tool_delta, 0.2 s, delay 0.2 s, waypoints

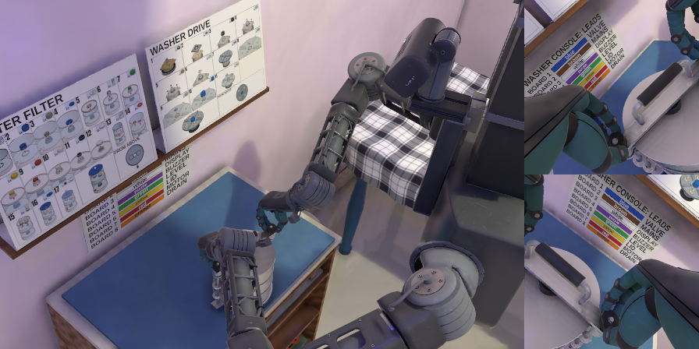R 103 1194 1067, 0 100 0, -80 0 61, 17, tips 9 29 124, 25 60 125, 6 63 125, -10 43 56. L -33 1194 932, 0 100 0, 52 0 -86, 15, tips 22 -32 124, 24 -66 126, 5 -60 124, -10 -43 56. Base. Camera 1390, 5 68 73, 100 -7 0

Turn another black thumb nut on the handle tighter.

R500500498500500500507t500495500i500504500m500504500r500500500 L502501498500500500507t500505500i501496500m500496500r500500500 B500500500
